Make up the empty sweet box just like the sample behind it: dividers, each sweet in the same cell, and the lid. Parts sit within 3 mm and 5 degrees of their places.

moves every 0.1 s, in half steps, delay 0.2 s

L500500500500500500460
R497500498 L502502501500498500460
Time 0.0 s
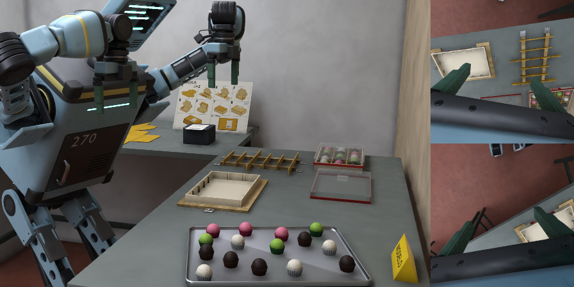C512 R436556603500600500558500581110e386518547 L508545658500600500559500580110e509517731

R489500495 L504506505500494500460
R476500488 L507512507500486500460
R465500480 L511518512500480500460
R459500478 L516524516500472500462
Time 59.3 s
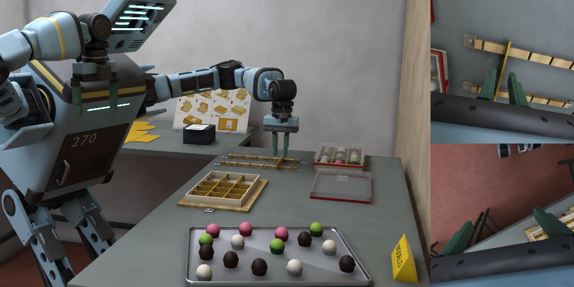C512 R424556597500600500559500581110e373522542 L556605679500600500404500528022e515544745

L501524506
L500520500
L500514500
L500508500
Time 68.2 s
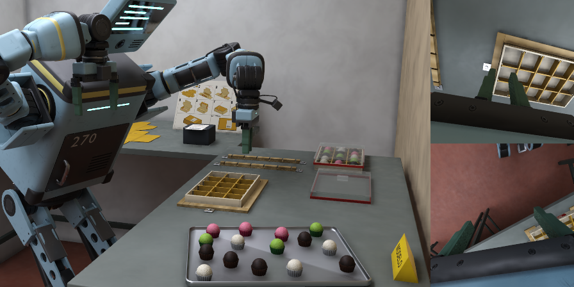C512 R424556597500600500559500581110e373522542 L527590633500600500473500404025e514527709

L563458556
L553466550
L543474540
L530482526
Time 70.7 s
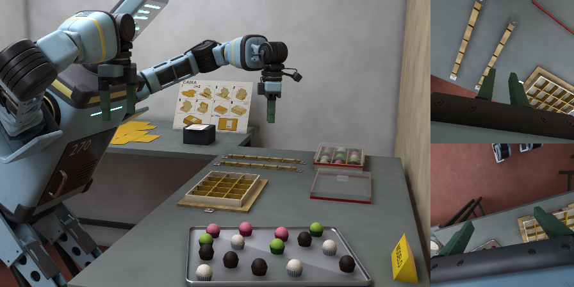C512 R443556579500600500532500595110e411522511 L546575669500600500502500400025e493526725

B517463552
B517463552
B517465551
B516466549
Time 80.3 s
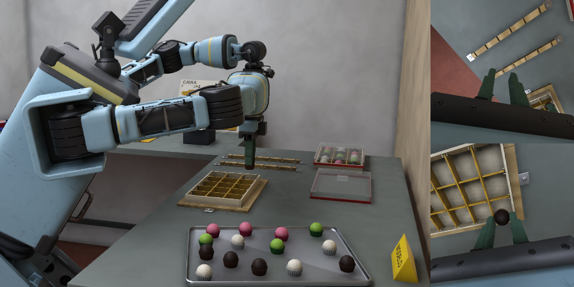C512 R527598627500600501526499596027e506545552 L533575691500600500547500412025e460526717

R500506497
R500516497
R498526499
R500534500
R501532498
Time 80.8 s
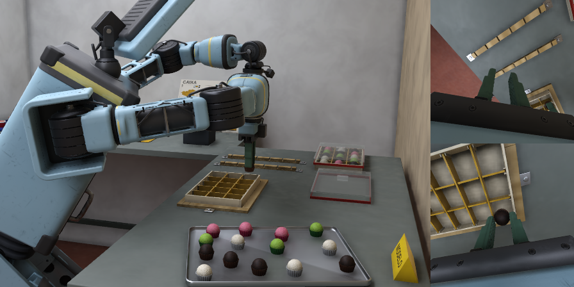C512 R527600626500600501527499596027e506546551 L533575691500600500547500412025e460526717

R500526500
R500518500
R500510500500500500505
R500504500
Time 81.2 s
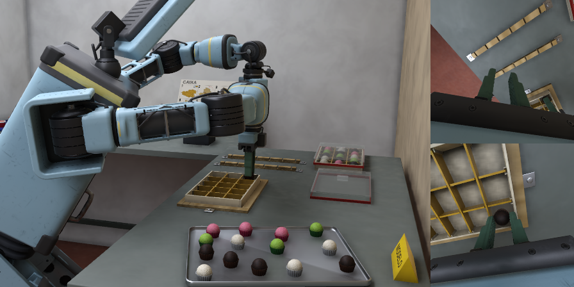C512 R527607626500600501527499596027e507549551 L533575691500600500547500412025e460526717

R500502500
hold
hold
R500488500
R500476497500502500500
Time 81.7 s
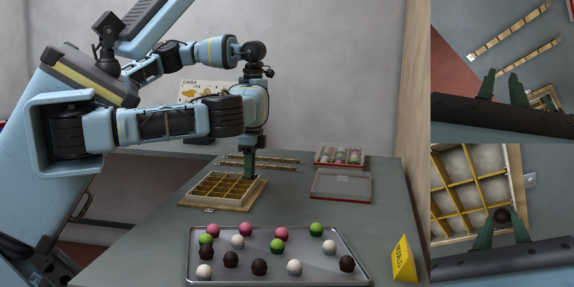C512 R527608626500600501527499596032e507550551 L533575691500600500547500412025e460526717

R498466479500510500500
R495464458500520500503e504470456
R493466434500528500500
R491472415500534500500
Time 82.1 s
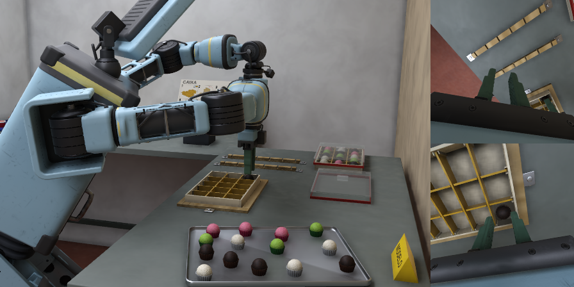C512 R527603624500600501530499595032e507548549 L533575691500600500547500412025e460526717

R491480408502536501500
R491486405499536502500
R489488404499536502500
R489490404499536502500
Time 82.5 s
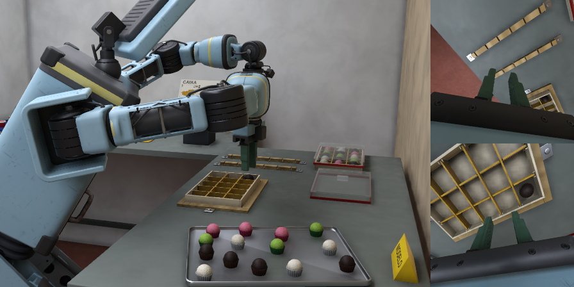C512 R525597607500600501552499586035e507543531 L533575691500600500547500412025e460526717

R489492404500536500500
R489494404500536500500e470494410
R490496403499536502500e465494414
R491498405499536502500e459496415
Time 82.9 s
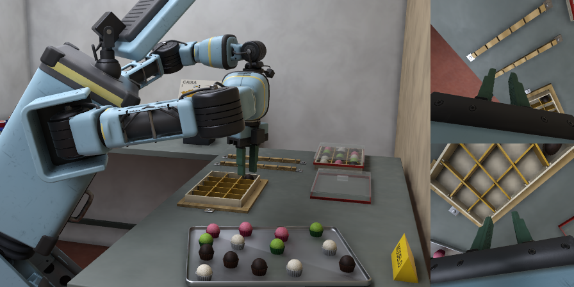C512 R523595587500600501573499568035e503542511 L533575691500600500547500412025e460526717

R491500405499536502500
R491498405500536500500
R489500402500536500500
R490502403499536502500
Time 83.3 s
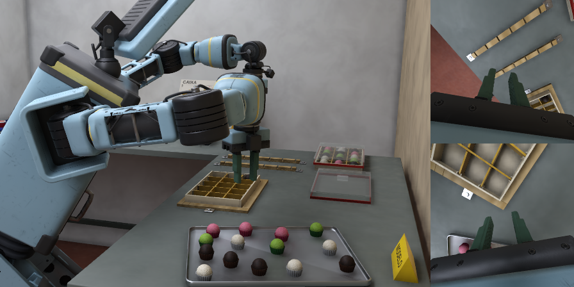C512 R521594566500600501589499546035e495542492 L533575691500600500547500412025e460526717

R491504405499536502500
R490506403497536500500
R489508404498536499500e430514439
R489510404500536500500e429514445
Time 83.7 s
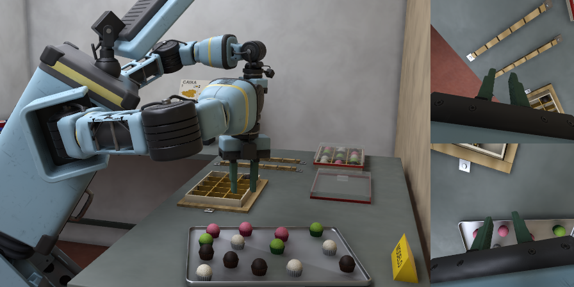C512 R519595544500600501598500520035e482545476 L533575691500600500547500412025e460526717

R490512407500534500500
R492518411499534502500
R493522427499530502500
R494524442500524500500
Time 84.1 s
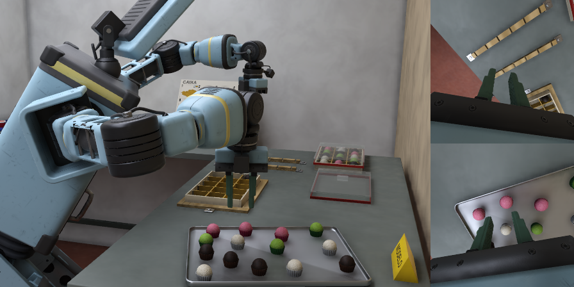C512 R517597523501600501600499493035e467549464 L533575691500600500547500412025e460526717

R495524465500514500500
R499520484498508499500
R500512497
R500504500
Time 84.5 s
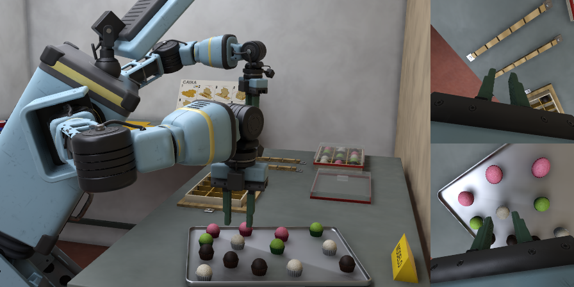C512 R515602511500600501597500475035e457553459 L533575691500600500547500412025e460526717

hold
hold
R500508500
R498516499499502502500
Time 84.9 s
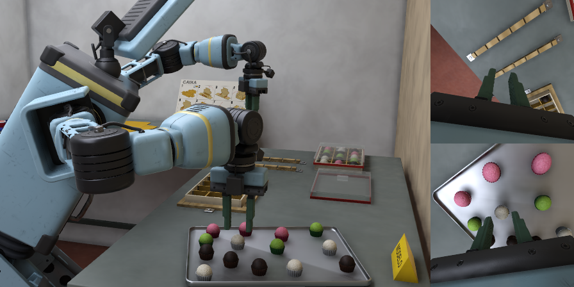C512 R515603510501600500596499474035e457554459 L533575691500600500548500412025e460526717

R498522499
R500524500
R500520500
R498512499
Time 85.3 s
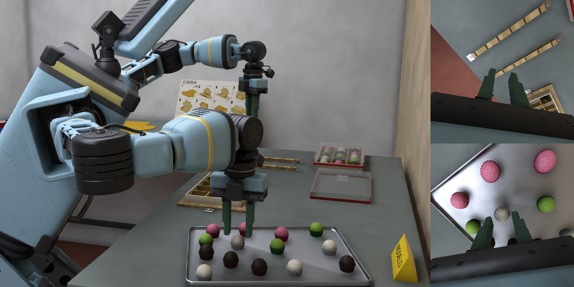C512 R515607510500600500596500473035e457554459 L533575691500600500547500412025e460526717

hold
R500502500
R502500501500500500497
R500500500
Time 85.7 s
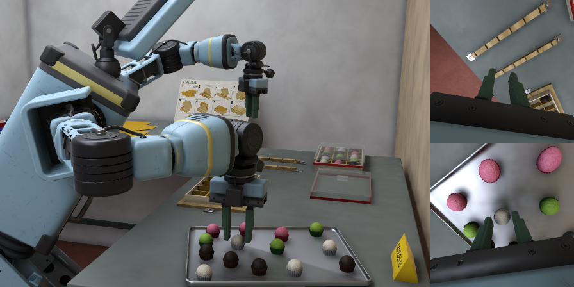C512 R515609510500600500596500473035e457555459 L533575691500600500547500412025e460526717

hold
R500500500500500500497
hold
R500500500502500501497
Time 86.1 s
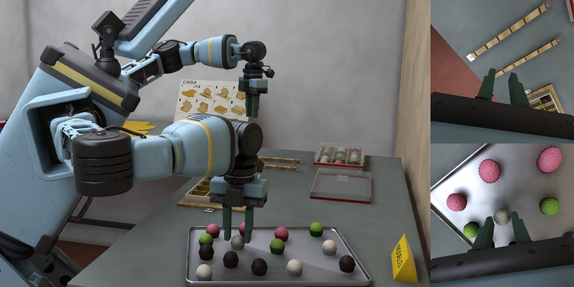C512 R515609510500600500596500473029e457555459 L533575691500600500547500412025e460526717

hold
R500500500500500500500
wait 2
R500488500
R500474503
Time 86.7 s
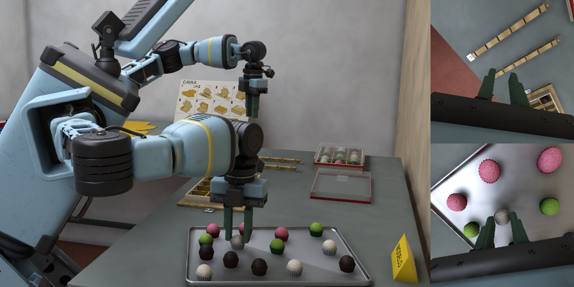C512 R515609510500600500596500473028e457555459 L533575691500600500547500412025e460526717

R500456517
R499446536
R500454566e544474524
R502466594e566466539
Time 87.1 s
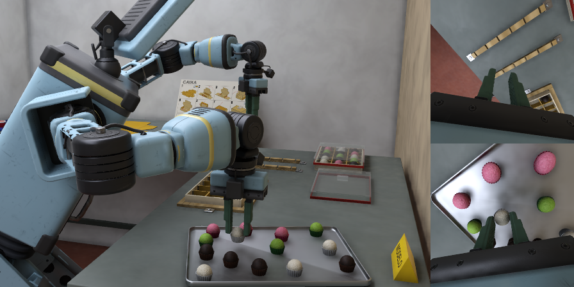C512 R515604511500600500596500473028e458554459 L533575691500600500547500412025e460526717

R501476606
R502482609
R501486610
R501490610e573472571
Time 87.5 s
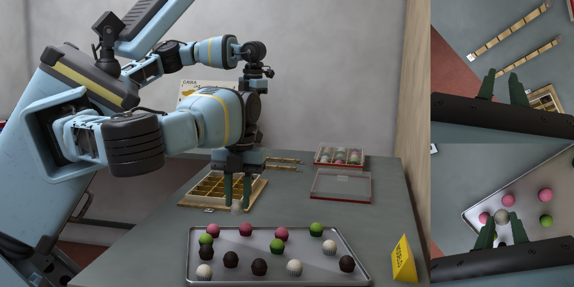C512 R515596529499600500596500473028e471548467 L533575691500600500548500412025e460526717

R501490610e568470577
R502490612e565474585
R501494610e558478587
R501496610
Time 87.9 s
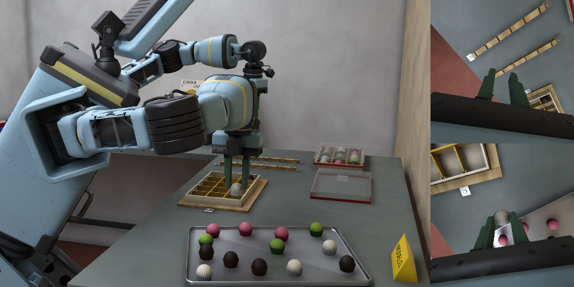C512 R515593554499600500596501473028e487541482 L533575691500600500547500412025e460526717

R501498610
R502500612
R502500612
R501502610e525490603
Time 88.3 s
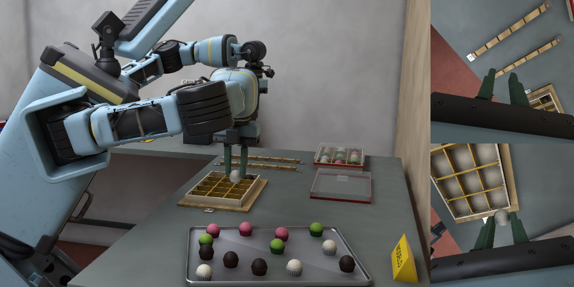C512 R515592578499600500596501473028e499538502 L533575691500600500547500412025e460526717

R499504612501498498500
R501506610
R502510609
R502516604
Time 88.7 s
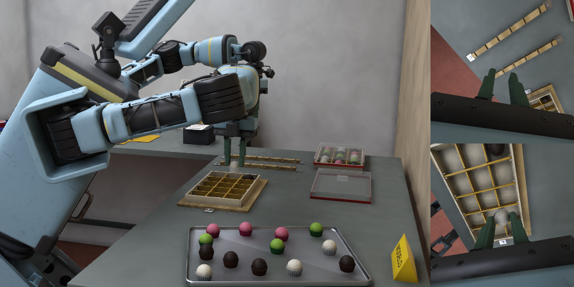C512 R515593602499600500596501473028e505536526 L533575691500600500547500412025e460526717

R501522589
R502526567
R501528537
R501524513
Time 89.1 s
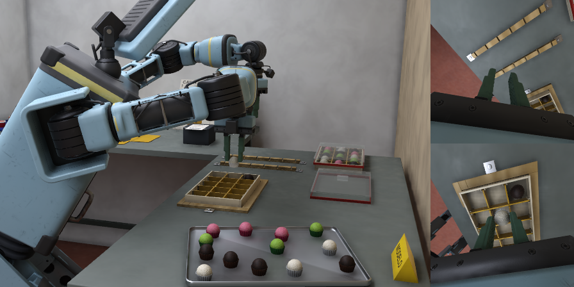C512 R515596625499600500596501474028e506539548 L533575691500600500547500412025e460526717

R500516503
hold
R500500500
hold
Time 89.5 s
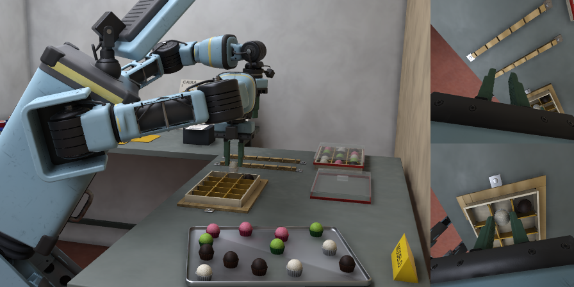C512 R515601630499600500596501474028e505542553 L533575691500600500547500412025e460526717

R501500498
R501504498
R500512497
R500520497
R501526498
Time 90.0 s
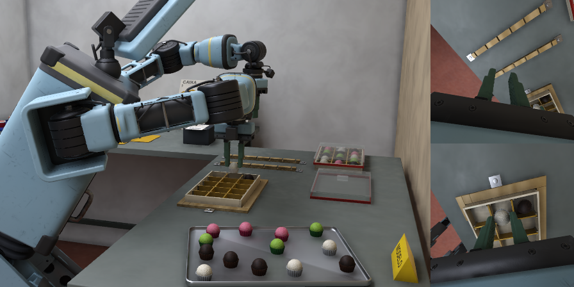C512 R516602630499600501596501474028e505542553 L533575691500600500547500412025e460526717

R500524500
R500520500
R500514500
R500508500500502500505
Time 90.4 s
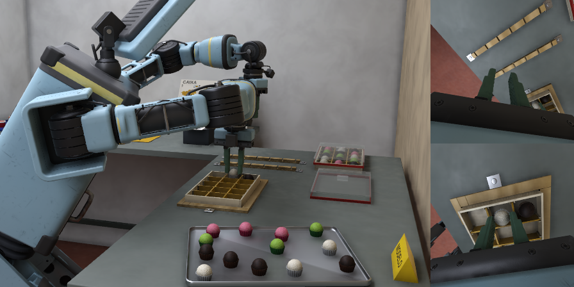C512 R515607629499600501596501474028e506545552 L533575691500600500547500412025e460526717

R500504500
hold
hold
hold
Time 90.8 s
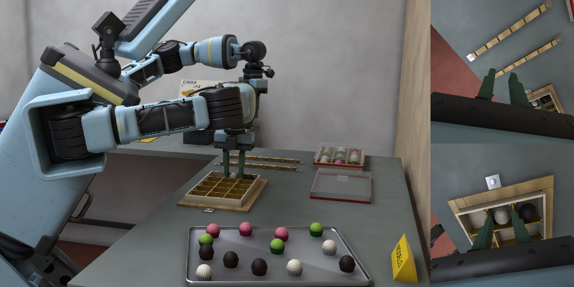C512 R516608629499600501596501473033e506546553 L533575691500600500547500412025e460526717

hold
R500490500
R500478497
R501464481e498470482
R500458461500500500503e500466461
R503464433e504476435
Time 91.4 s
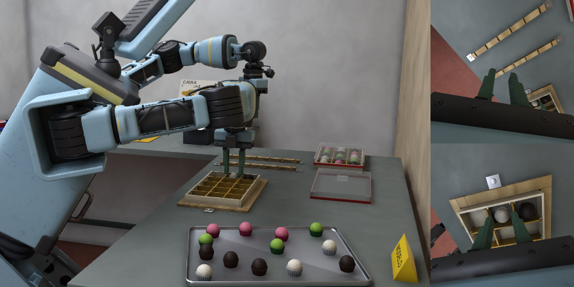C512 R516606629499600501596501473033e506545552 L533575691500600500547500412025e460526717

R503472412
R505478399
R505484396
R505490396
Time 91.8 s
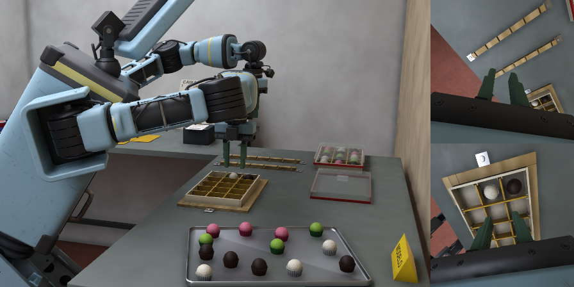C512 R516598616500600501596500473036e506539539 L533575691500600500547500412025e460526717

R504492397
R504494397
R504496397e470498410
R505498396
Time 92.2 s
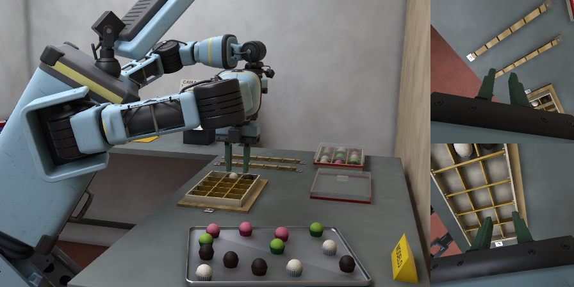C512 R517596593500600501596500473036e504539516 L533575691500600500547500412025e460526717

R505498396
R505502396
R504504397
R504506397e447514426
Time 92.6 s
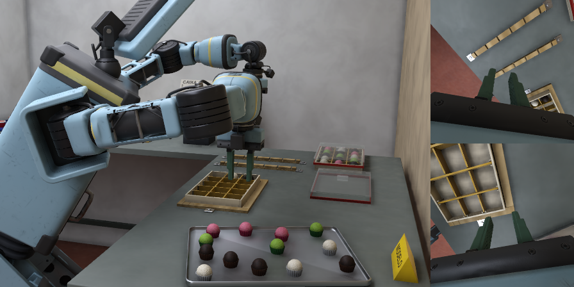C512 R518595571500600501596500473036e496540496 L533575691500600500548500412025e460526717

R504508397e443516431
R506512401e441520434
R505516406500498500500e443522443
R504520422e452520457
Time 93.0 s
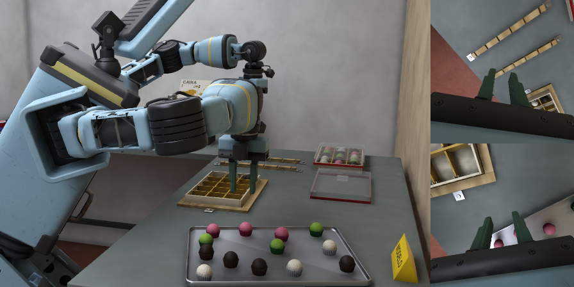C512 R519596548500600501596500473036e484544479 L533575691500600500547500412025e460526717

R502524438e463518469
R501524464e477510481
R502520484
R500512497
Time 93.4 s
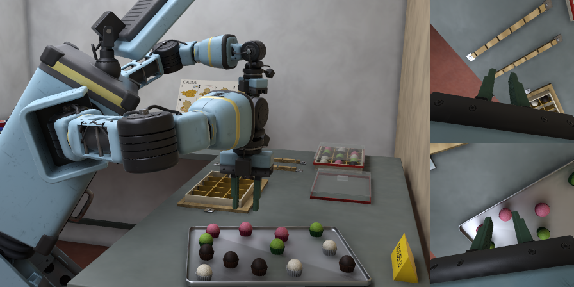C512 R520600531500600501596500474036e473548468 L533575691500600500547500412025e460526717

hold
R500500500
hold
hold
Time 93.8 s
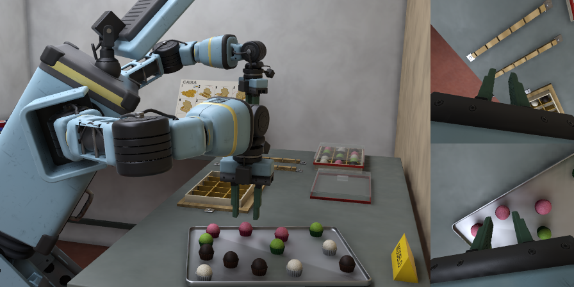C512 R520603528500600501596500474036e472549467 L533575691500600500547500412025e460526717

R500506500
R501514498498500499500
R501522498
R501524498
R500520500
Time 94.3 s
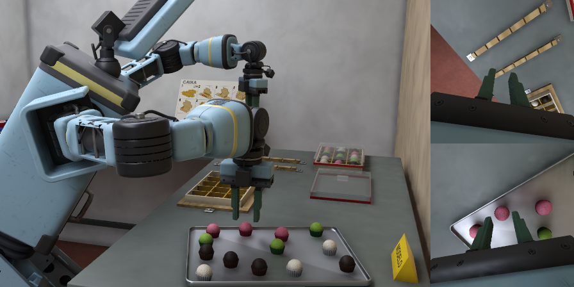C512 R520605528501600500596499474036e472550467 L533575691500600500547500412025e460526717

R500512500500502500500
hold
hold
R500500500500500500497
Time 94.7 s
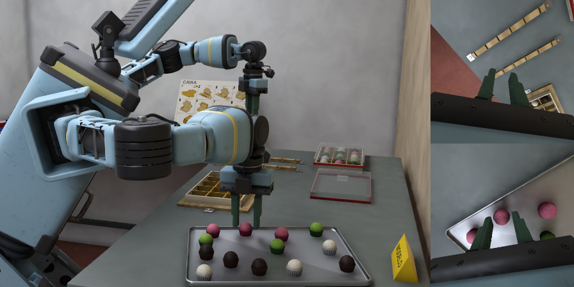C512 R520609528500600500596500473036e472551467 L533575691500600500547500412025e460526717

R500500500500500500496
hold
R500500500500500500497
hold
R500500500500500500497
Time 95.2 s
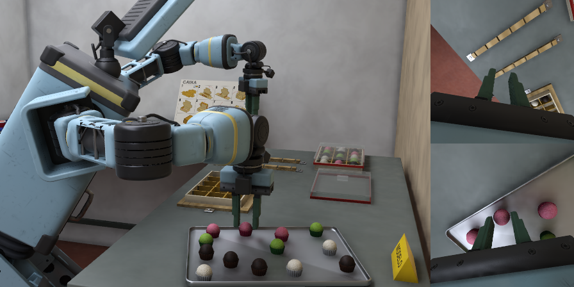C512 R520609528500600500596500473032e472551467 L533575691500600500547500412025e460526717

hold
hold
hold
R500500500500500500497
R500500500500500500496
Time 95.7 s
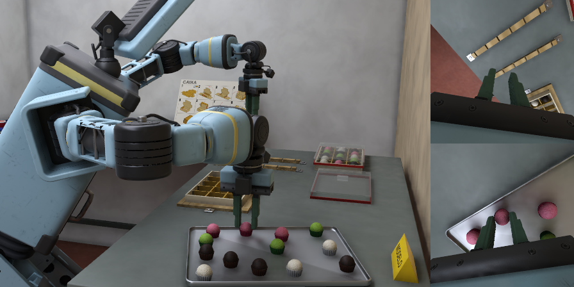C512 R520609528500600500596500473026e472551467 L533575691500600500547500412025e460526717

R500500500500500500509
R500500500500500500497
R500500500500500500496
R500500500500500500509
hold
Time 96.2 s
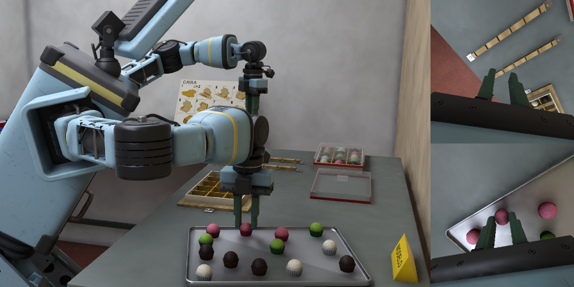C512 R520609528500600500596500473025e472551467 L533575691500600500547500412025e460526717

R500500500500500500497
R500500500500500500509
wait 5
R500500500500500500511
hold
hold
hold
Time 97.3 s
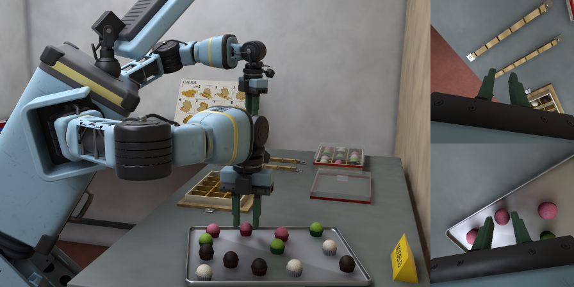C512 R520609528500600500596500473035e472551467 L533575691500600500547500412025e460526717

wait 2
R500488500
R500476500
R500464500
R500460503
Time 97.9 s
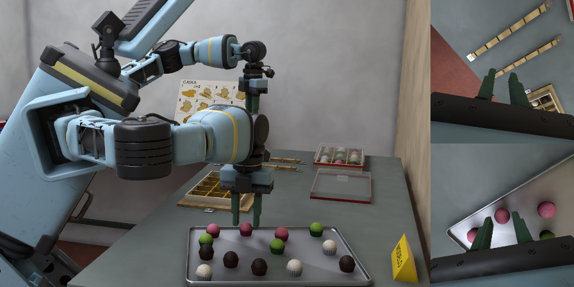C512 R520607528500600500596500473035e472551467 L533575691500600500547500412025e460526717

R499482502502498501500
R500508500
hold
hold
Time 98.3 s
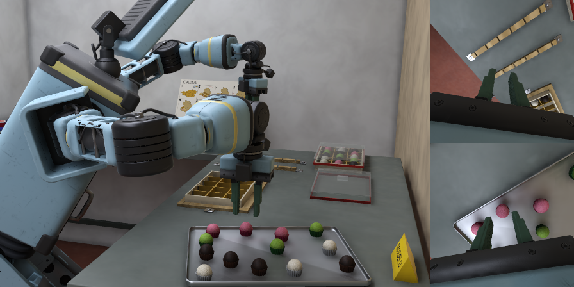C512 R520602528500600501596500474035e472549467 L533575691500600500547500412025e460526717

hold
R500506500
R500512500
R500518500
R500522500498502499500
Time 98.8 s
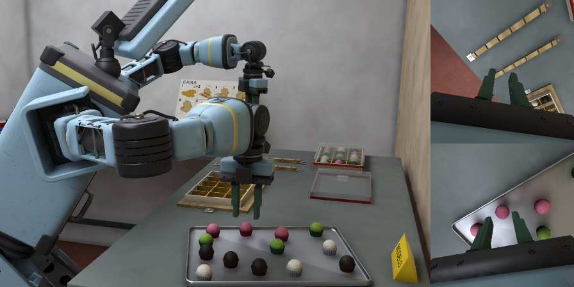C512 R520604528500600501596500474035e472550467 L533575691500600500547500412025e460526717

R500522500
R502518501
R500512500
R500506500
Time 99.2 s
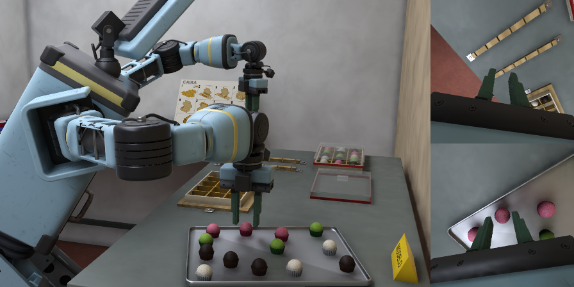C512 R520608528501600500596499473035e472551467 L533575691500600500547500412025e460526717

hold
hold
R500500500500500500497
R500500500500500500496
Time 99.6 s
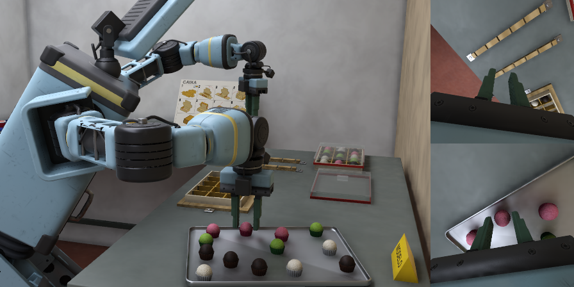C512 R520610528501600500596499473035e473552467 L533575691500600500547500412025e460526717

hold
R500500500500500500497
hold
R500500500500500500497
